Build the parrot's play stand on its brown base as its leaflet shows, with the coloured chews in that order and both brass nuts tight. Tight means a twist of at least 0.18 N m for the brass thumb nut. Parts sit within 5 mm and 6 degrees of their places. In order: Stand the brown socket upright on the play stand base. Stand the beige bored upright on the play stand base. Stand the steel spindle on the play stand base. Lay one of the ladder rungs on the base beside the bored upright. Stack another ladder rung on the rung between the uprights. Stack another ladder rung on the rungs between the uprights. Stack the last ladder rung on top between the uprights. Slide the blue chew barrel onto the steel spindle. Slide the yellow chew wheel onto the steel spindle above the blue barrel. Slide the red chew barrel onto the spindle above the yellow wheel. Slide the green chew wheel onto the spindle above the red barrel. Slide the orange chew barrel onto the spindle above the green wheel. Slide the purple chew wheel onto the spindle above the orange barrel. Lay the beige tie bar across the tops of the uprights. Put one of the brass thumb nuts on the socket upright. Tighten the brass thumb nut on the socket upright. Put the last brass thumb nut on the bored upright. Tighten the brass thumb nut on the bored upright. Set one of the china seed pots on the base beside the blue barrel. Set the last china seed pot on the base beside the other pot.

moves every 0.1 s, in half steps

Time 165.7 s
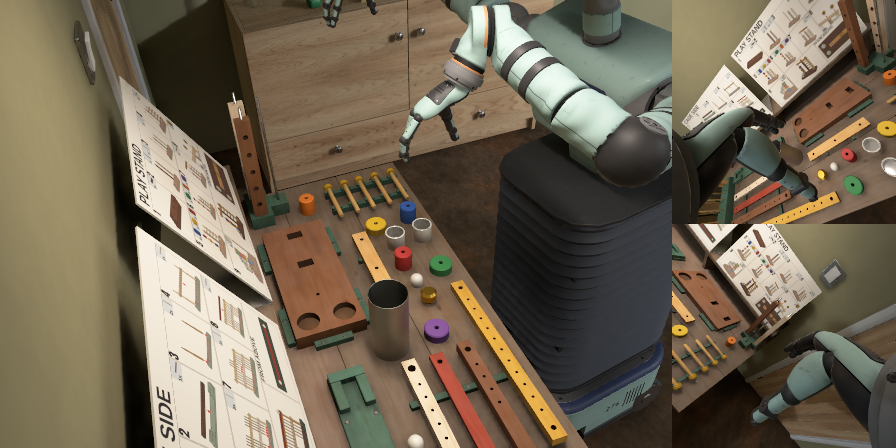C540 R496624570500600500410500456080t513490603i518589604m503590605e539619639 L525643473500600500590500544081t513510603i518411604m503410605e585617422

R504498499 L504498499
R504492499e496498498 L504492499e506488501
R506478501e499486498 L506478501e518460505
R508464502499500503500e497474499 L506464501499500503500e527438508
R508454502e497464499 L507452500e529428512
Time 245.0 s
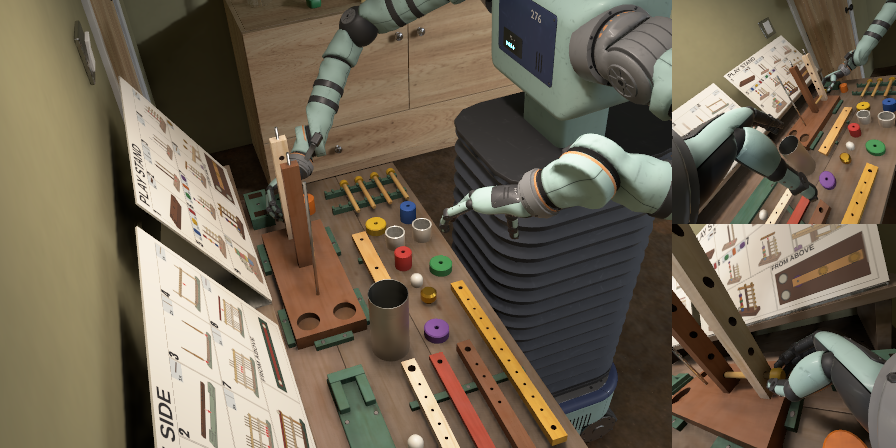C540 R455699504525538411404499472013t513525604i518551605m503551605e499641598 L538650426489595529597516483081t513510603i518411604m503410605e636629400

hold
hold
R504496502503504501500
R504494502506506501500
hold
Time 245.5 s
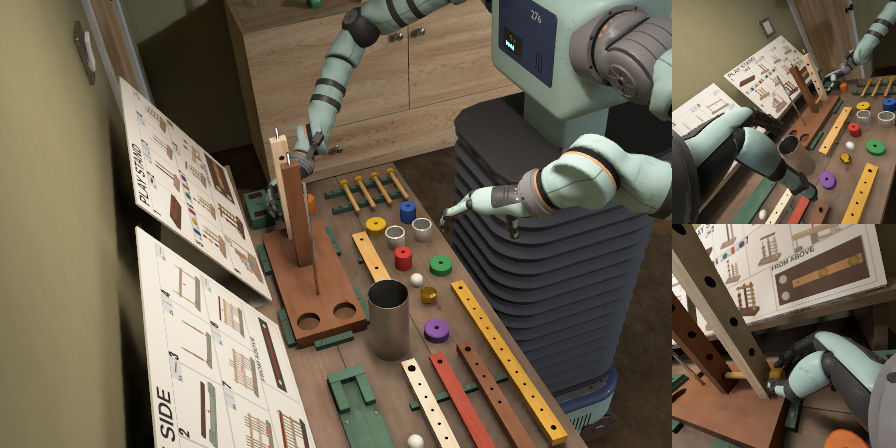C540 R455699504523540411403499475013t513525604i518551605m503551605e500643600 L538650426489595529597517483081t513510603i518411604m503410605e636629400

hold
hold
hold
hold
R499500503494496499500
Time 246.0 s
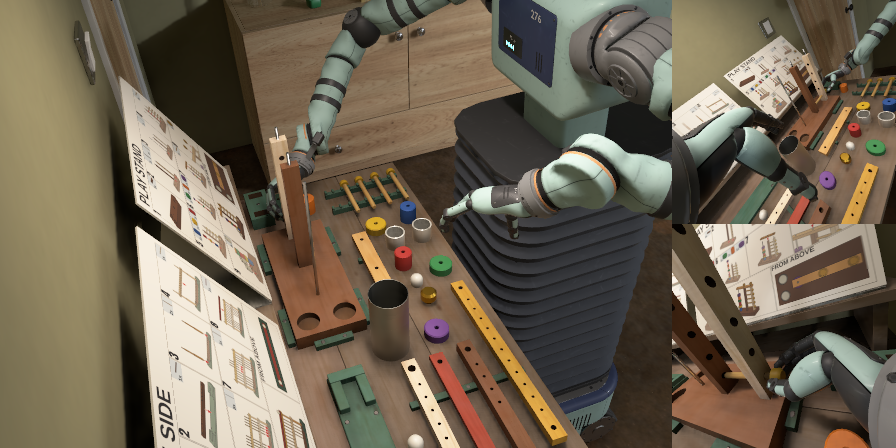C540 R455699504523540411403499474013t513525604i518551605m503551605e500643600 L538650426489595529597517483081t513510603i518411604m503410605e636629400

R499502503492494498500
R501498502494496499500
hold
hold
hold
hold
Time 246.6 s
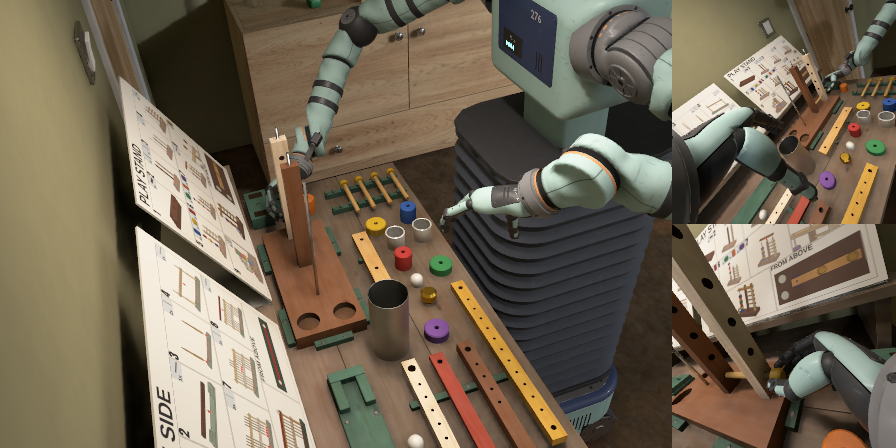C540 R455699504526537411404499472013t514525604i518551605m503551605e499641598 L538650426489595529597517483081t513510603i518411604m503410605e636629400

R501496502503500501500
R502496499
R503496498503500501500
R504496495
R506496494
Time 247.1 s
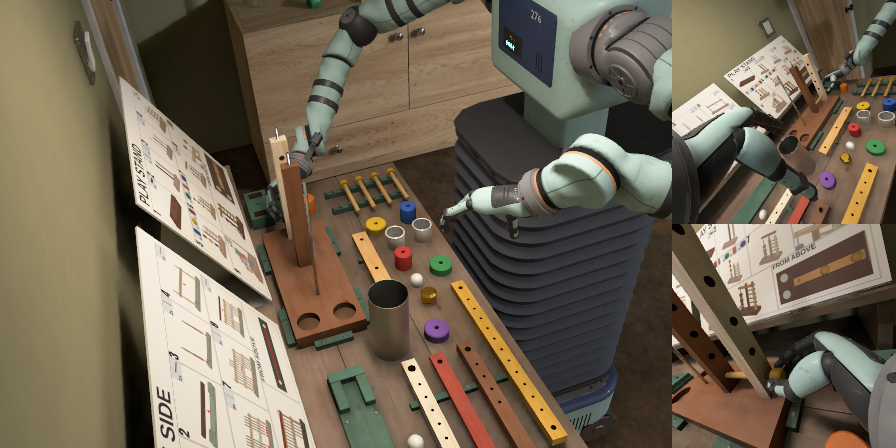C540 R455699504526539411404499472013t514525604i518551605m503551605e499641598 L538650426489595529597517483081t513510603i518411604m503410605e636629400

R506496494
hold
hold
hold
R502498499t501505499i500497499m500498499
Rt500499500i500499500m500499500
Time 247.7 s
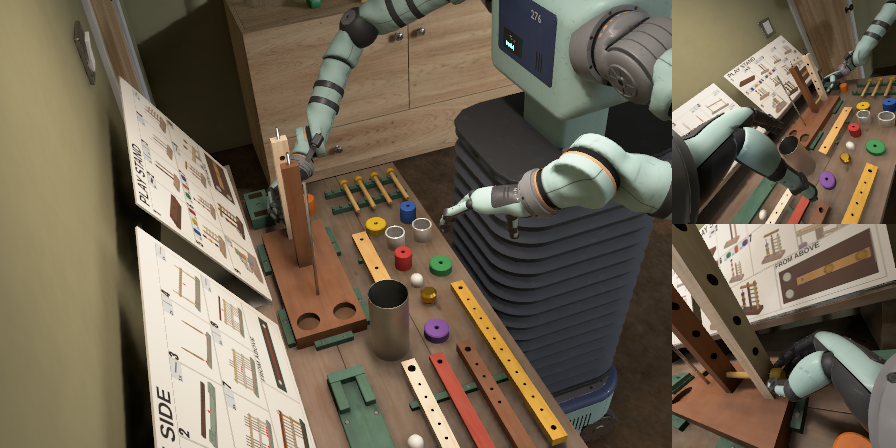C540 R455699502526539411404499472013t514525604i518551605m503551605e499642597 L538650426489595529597517483081t513510603i518411604m503410605e636629400

Ri500501500m500501500
R502496503t500499500i500502500m500502500
Rt500498500i500503500m500503500
R501496502t500497500i500503500m500503500
Rt500497500i500504500m500504500
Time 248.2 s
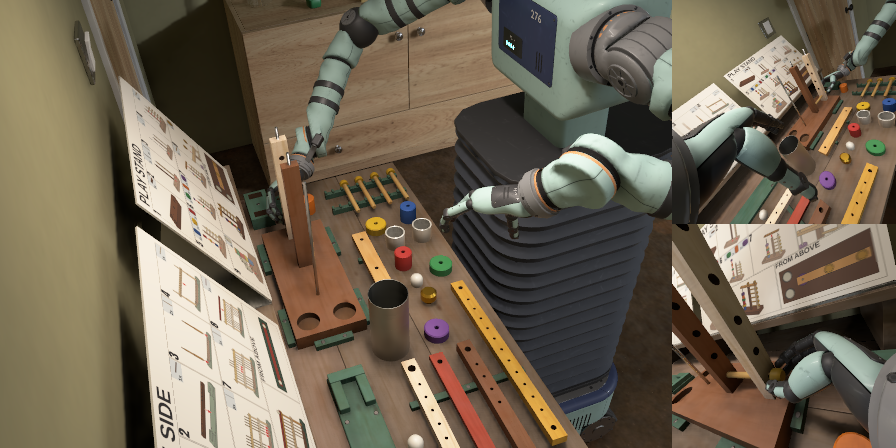C540 R455699502526539411404499472019t514522604i518555605m503554605e499642597 L538650426489595529597517483081t513510603i518411604m503410605e636629400

R499498506i500504500m500506500
R495498518501500502500t499499500
R488496525507500503500
R478494515518498505500t499499501
R474492501524496508500
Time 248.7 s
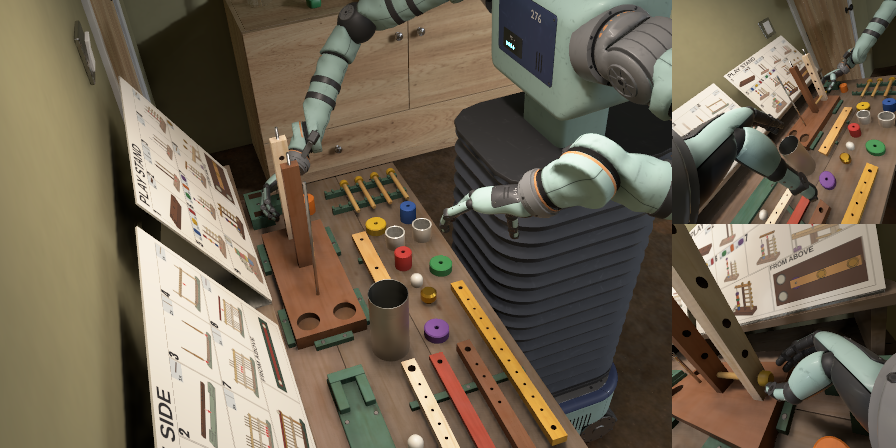C540 R452699506525545414404499471026t513520604i518559605m503560605e497638598 L538650426489595529597517483081t513510603i518411604m503410605e636629400

R485494488519498507500i500501500
R498496482
R502496489503500501500
hold
hold
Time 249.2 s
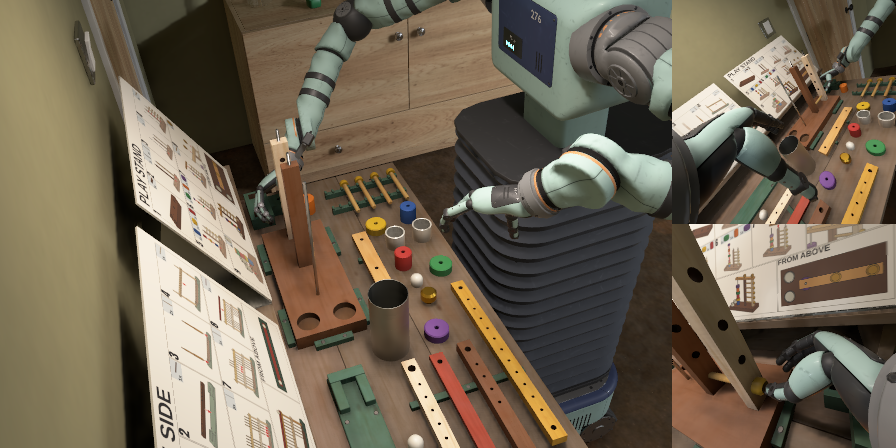C540 R450699503525553419405499470027t512519605i518559605m503560605e496636595 L538650426489595529597517483081t513510603i518411604m503410605e636629400

Rt501500499
R502498503
R500498524t502500499
R500496546t501500500
R511496560
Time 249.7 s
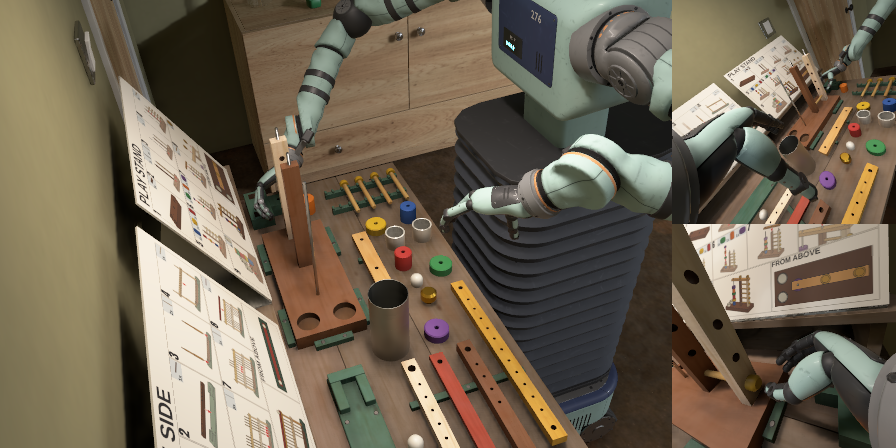C540 R450699508525553419404499470027t513520604i518559605m503560605e496635598 L538650426489595529597517483081t513510603i518411604m503410605e636629400

R526498571497500499500
R540498581
R552496588497498499500
R564496585494498499500
R571496577493500497500
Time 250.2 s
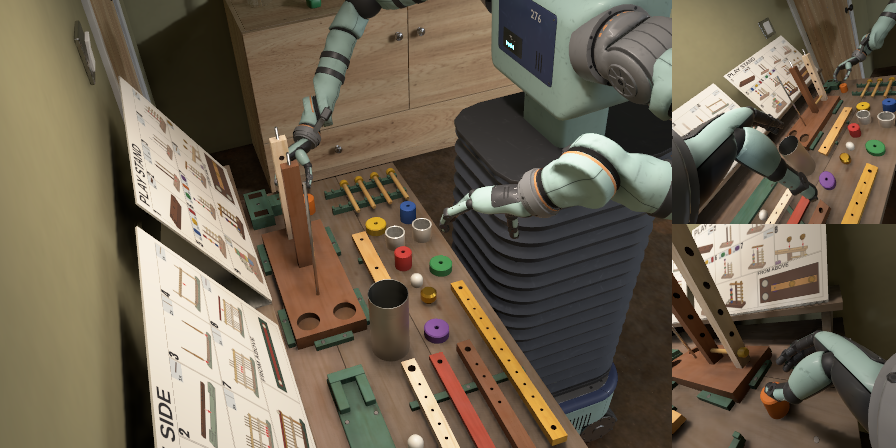C540 R461699529525551418404499471027t513520604i518559605m503560605e504632619 L538650426489595529597517483081t513510603i518411604m503410605e636629400

R576496570493500497500
R577496561492498498500
R568502551492498498500e531484539
R553510539493498497500e521490524
R534522525e513508508
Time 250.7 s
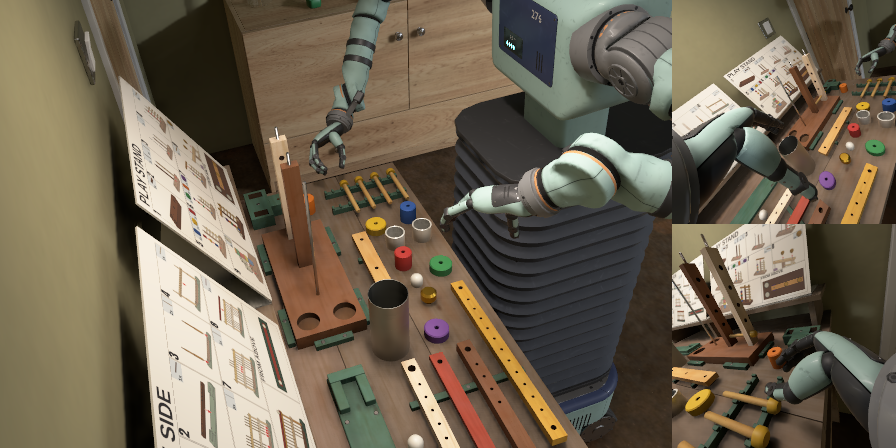C540 R478699544525547415404498471027t513520604i518559605m503560605e515630633 L538650426489595529597517483081t513510603i518411604m503410605e636629400

R521532513e505518497
R511524505
hold
hold
hold
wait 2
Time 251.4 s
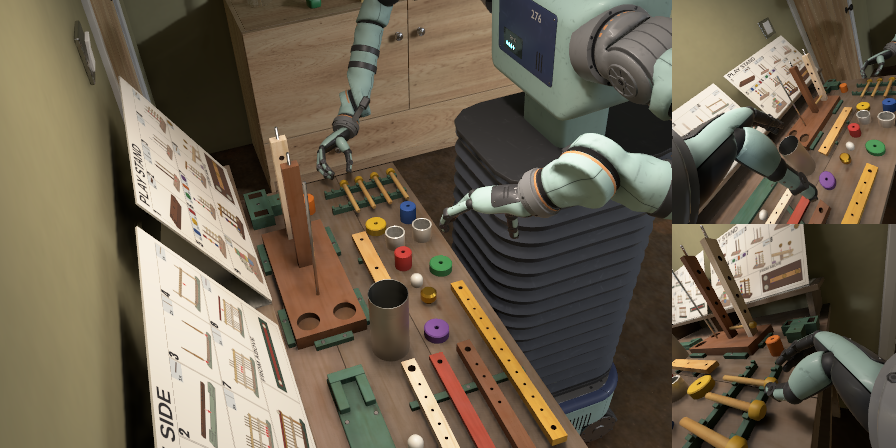C540 R481705547526545415405499470027t513520604i518559605m503560605e516632632 L538650426489595529597516483081t513510603i518411604m503410605e636629400

R501502494
R503508491
R507512488
R505512487
R504510488499502498500
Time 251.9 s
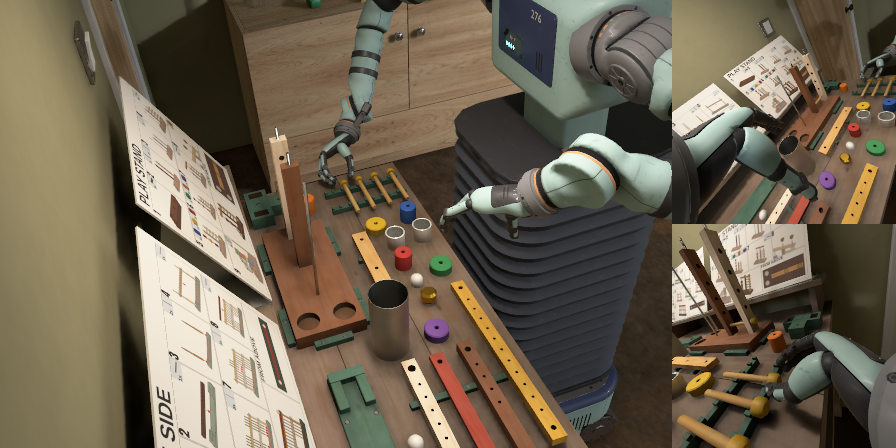C540 R482708544526545415405499470027t513520604i518559605m503560605e516636630 L538650426489595529597516483081t513510603i518411604m503410605e636629400

R505510489
hold
R502500499
hold
hold
R503496501t500502500i499498500m500497500
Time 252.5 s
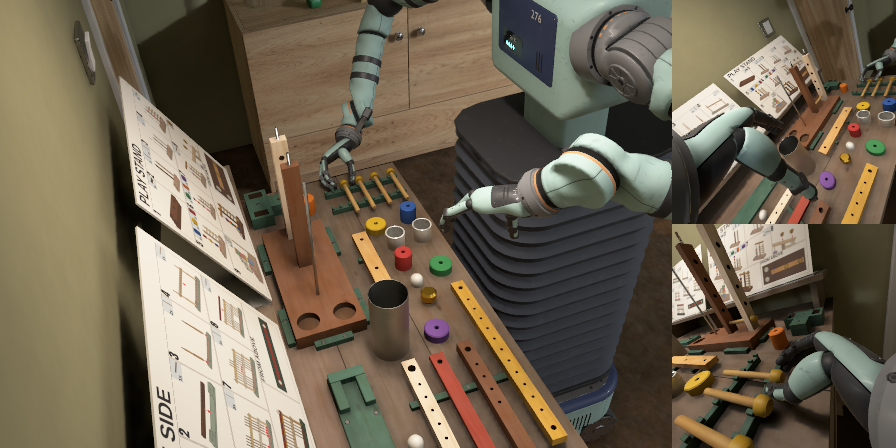C540 R482709542526545414404500471027t513520604i518559605m503560605e516638629 L538650426489595529597516483081t513510603i518411604m503410605e636629400

R502498499t500504500i499496500m500495500
R502498499i500496500m500495500
Rt499503500i500496500m500494499
Rt499503500i500496500m500494499
Rt500503500i500496500m500495500
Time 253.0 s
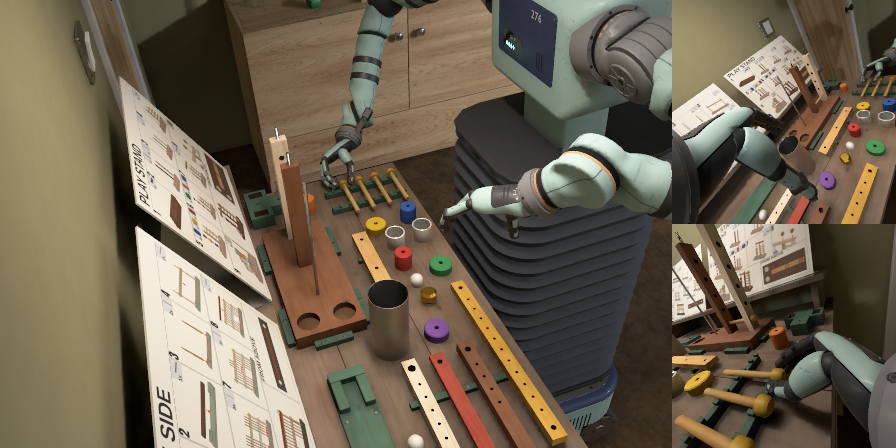C540 R482710542526545414404500471017t513524604i518554605m503552605e516638629 L538650426489595529597516483081t513510603i518411604m503410605e636629400

Rt500499500i500496500m500501500
Ri500495500
Rt500501500i500499500m500499500
Rt501507499i500498499m500496500
Rt501509498m500496499
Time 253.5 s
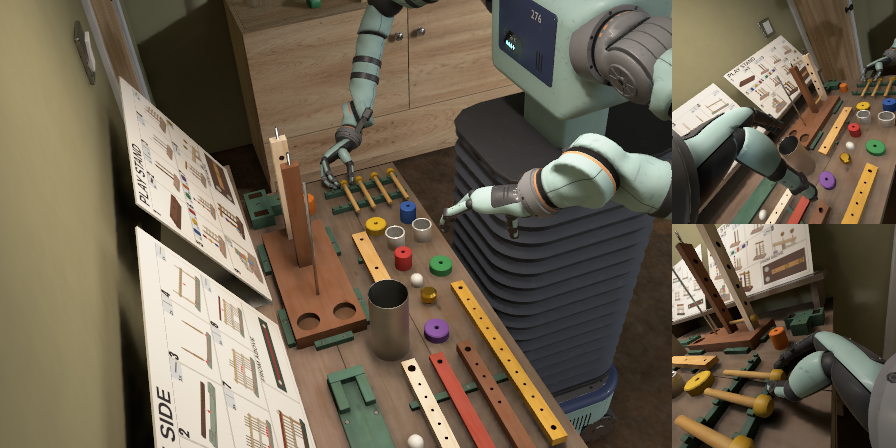C540 R482710542526545414404500471015t513523605i518551605m503551606e516638629 L538650426489595529597516483081t513510603i518411604m503410605e636629400

R501492502t500506499
R500474500t500506499i500497499
R494454499i500496499
R478450493t500508498
R459458486497498499500t501509497i499495498m501497499
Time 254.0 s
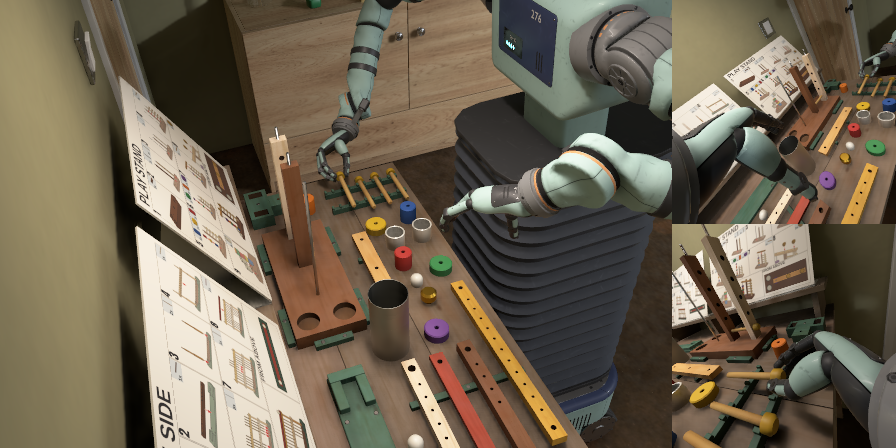C540 R480702541526545414404500471014t513525605i518551605m503551605e515633631 L538650426489595529597516483081t513510603i518411604m503410605e636629400

R437462478t501508498i499496499
R421464472496500498500t501507498
R412466470494502499500
R409466469494502499500t500508498i500495498
R417466474t500509498i500494498m500496499
